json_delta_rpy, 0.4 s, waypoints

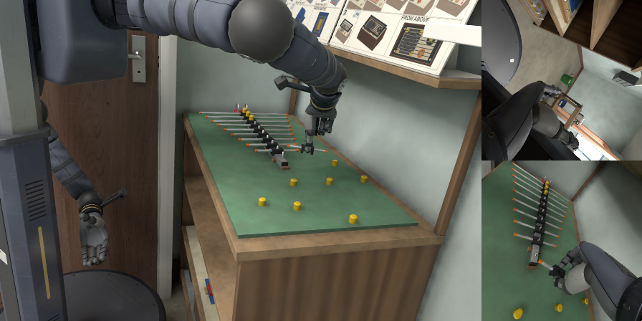R 387 -485 885, 0 0 -100, 89 45 0, 8, tips 16 31 124, 16 62 125, 7 45 63, -11 42 56, -22 42 51. L 0 -103 621, -67 -57 48, 5 61 79, 96, tips 15 12 123, 21 -106 124, 4 -106 125, -13 -107 122, -28 -104 102. Base. Camera -488 -865 1217, 77 51 -38, 58 -81 9

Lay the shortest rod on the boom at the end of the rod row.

{"right": {"position": {"x": -1.3, "y": 47.9, "z": -1.3}, "rotation": {"roll": 0.5, "pitch": 0.2, "yaw": 16.5}, "grip": 0.00, "thumb": {"thumb_x": 1.8, "thumb_y": 14.9, "thumb_z": -4.8}, "index": {"index_x": 1.9, "index_y": -15.1, "index_z": -5.2}, "middle": {"middle_x": 0.0, "middle_y": 0.0, "middle_z": -0.1}, "ring": {"ring_x": -0.2, "ring_y": 0.2, "ring_z": -0.3}, "little": {"little_x": 0.7, "little_y": -0.9, "little_z": 0.6}}, "left": {"position": {"x": -0.1, "y": 0.1, "z": 0.0}}}
